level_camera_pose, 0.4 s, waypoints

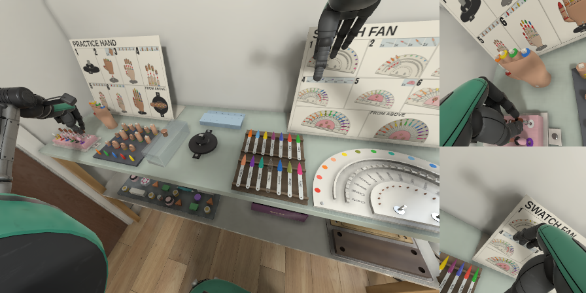R 200 145 370, 0 100 0, 41 0 91, 96, tips 15 -12 123, 21 106 124, 4 106 125, -13 107 122, -28 104 102. L -551 333 466, -14 99 5, 23 8 -97, 0, tips 15 -37 125, 16 -57 126, 7 -44 70, -10 -41 62, -22 -39 56. Camera 402, -7 71 70, 100 10 0
R550536343500600500541500591096t500500500i500500500m500500500r500500500l500500500 L362583366486599505523508403000t500500500i500500500m500500500r500500500l500500500

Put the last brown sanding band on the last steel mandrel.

L362585366t501496499i501504499m500500501l500500501
